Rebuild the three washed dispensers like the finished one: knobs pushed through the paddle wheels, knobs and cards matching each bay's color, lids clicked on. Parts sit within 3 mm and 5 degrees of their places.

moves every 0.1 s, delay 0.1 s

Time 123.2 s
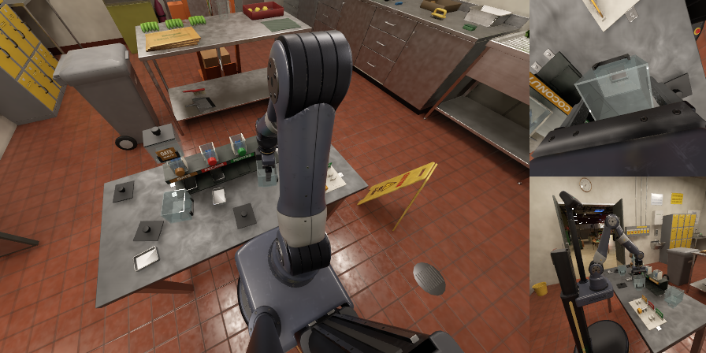C557 R504656362500600499508499400100e515532311 E476556

R485447510499519499500
R483446513498523499500
R481445516498526499500
R479445518498528499500
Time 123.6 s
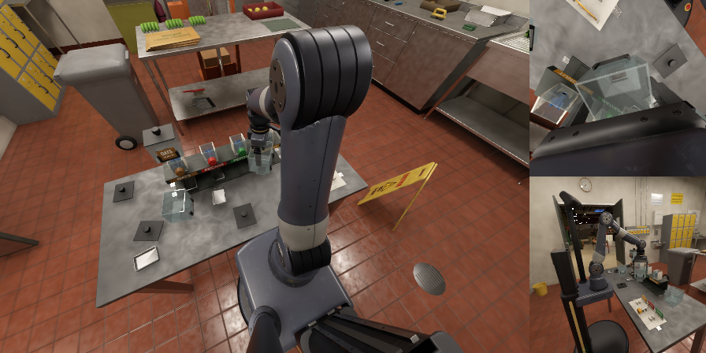C557 R498634367502600497477497403100e515528302 E476556

R478448521497530499500
R477450524497532499500
R475455528497532499500
R472460531497531500500
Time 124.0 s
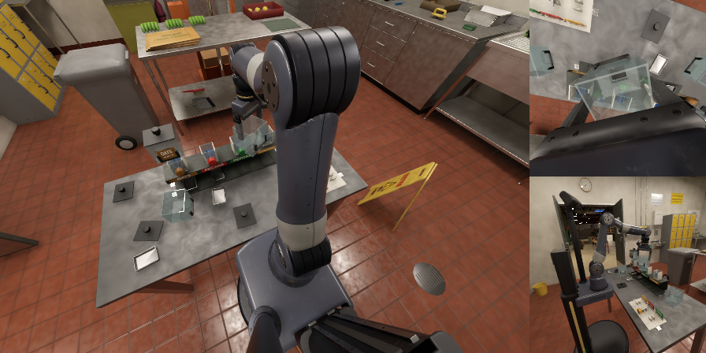C557 R488612377501600492436495423100e513529303 E476556

R471472533498527500500
R473485532498523501500
R479502524499518501500
R487515515500511500500
